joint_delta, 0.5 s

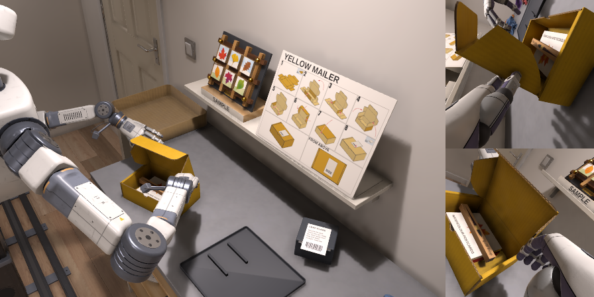R joints 35 66 -63 113 70 -25 -10, 473 -193 950, 14 20 -97, 63 74 25, 62, tips 16 9 124, 21 86 125, 4 87 125, -12 84 122, -28 85 109. L joints 13 38 -25 102 69 -48 -74, 537 166 925, 52 -10 -85, -11 98 -18, 30, tips 57 -103 74, 28 -143 97, 4 -153 102, -18 -145 97, -40 -123 85. Torso joints 822. Base. Camera -53 -1118 1899, 49 65 -58, 79 -61 -1

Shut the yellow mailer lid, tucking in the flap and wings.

R655427560490467174755488t500505500i500494500m500495500r500498500l500499500 L501507509511492485546499t500499500i500499500r500500500l499500499 B500500500
